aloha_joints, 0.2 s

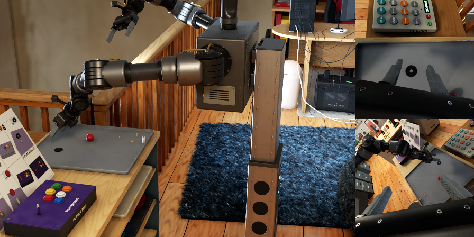R joints 97 47 -67 92 -67 36 -84, 570 -181 1298, 8 82 -57, 87 -33 -36, 110. L joints 87 15 -114 71 -37 -23 -49, 740 120 951, 61 -13 -78, -20 -98 0, 54. Torso joints 823. Camera -294 1952 1784, 25 -90 -36, -96 -27 0
[1.516, 0.268, -1.989, 1.244, -0.652, -0.393, -0.847, 0.49, 1.697, 0.822, -1.177, 1.604, -1.164, 0.622, -1.473, 1.00, 0.823]

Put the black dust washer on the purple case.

[1.502, 0.262, -1.994, 1.230, -0.634, -0.397, -0.856, 0.49, 1.697, 0.822, -1.177, 1.605, -1.163, 0.623, -1.473, 1.00, 0.823]
